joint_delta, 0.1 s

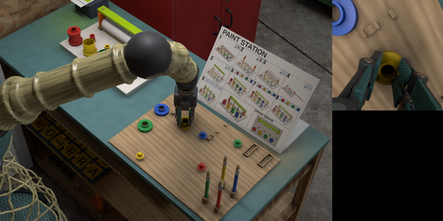R joints 130 39 16 107 -64 -41 -9, 698 -377 40, 0 0 -100, 69 -72 0, 28. Torso joints 618. Base. Camera -153 -1259 1407, 44 51 -73, 76 -65 0

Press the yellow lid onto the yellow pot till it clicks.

R516498500508506492501473 B500500500
